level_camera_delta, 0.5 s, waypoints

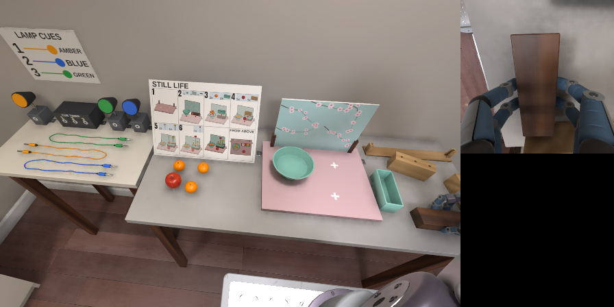R 702 674 283, 0 100 0, 13 0 99, 54, tips 18 -35 147, 18 35 147, -18 35 147, -18 -35 147. Base. Camera 703, 0 77 64, 100 0 0

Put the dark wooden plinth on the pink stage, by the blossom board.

R489447509500500500483t500522494i500469490m500469490r500531490 B500500500
